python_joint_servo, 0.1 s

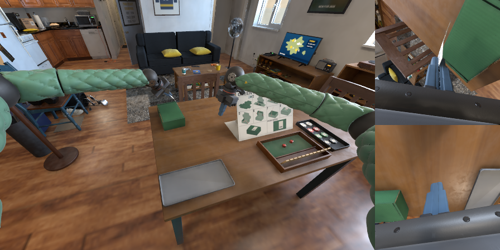R joints 78 46 -77 101 -87 91 -66, 779 -190 187, -10 18 -98, -86 -51 -1, 0. L joints 97 41 -104 96 74 -40 -84, 944 112 215, 55 -39 -74, -33 71 -62, 0. Torso joints 625. Base. Head 0 40. Camera 150 -1 642, 76 0 -65, 0 -100 0
right.servo_j([1.365, 0.804, -1.340, 1.769, -1.518, 1.580, -1.156])
right.gripper.move(0.000)
left.servo_j([1.685, 0.716, -1.816, 1.676, 1.297, -0.703, -1.459])
left.gripper.move(0.000)
torso.move(0.625)
base.move(0.000, 0.000, 0.000)
head.move(-0.002, 0.700)

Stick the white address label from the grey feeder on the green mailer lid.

right.servo_j([1.356, 0.710, -1.335, 1.659, -1.517, 1.546, -1.135])
left.servo_j([1.627, 0.724, -1.815, 1.666, 1.267, -0.619, -1.536])
torso.move(0.630)
